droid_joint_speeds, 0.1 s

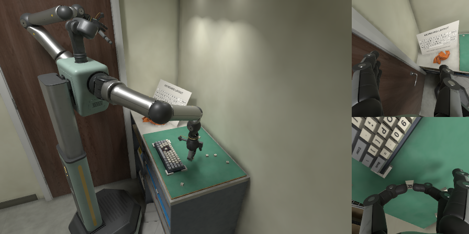R joints 76 83 -99 97 -66 -4 79, 409 -534 61, 4 1 -100, 91 41 4, 9, tips 0 -15 129, 23 91 138, 0 12 131, -23 91 138. L joints 31 143 50 132 -74 45 -128, 327 243 675, 75 16 -64, -17 -89 -42, 126, tips 0 76 145, 23 -74 147, 0 -74 147, -23 -74 147. Torso joints 845. Base. Camera -322 -1169 871, 59 64 -48, 74 -67 2

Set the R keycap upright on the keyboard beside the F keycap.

[0.16, -0.11, -0.17, 0.76, -0.08, -0.40, 1.86, 1.00, 0.000, 0.000, 0.000, 0.000, 0.000, 0.000, 0.000, 0.000, 0.000, 0.000, 0.000, 0.000, 0.00, -0.02, 0.00, 0.04, 0.01, -0.01, 0.03, 0.00, 0.000, 0.000, 0.000, 0.000, 0.000, 0.000, 0.000, 0.000, 0.000, 0.000, 0.000, 0.000, 0.010, 0.000, 0.000, 0.00]
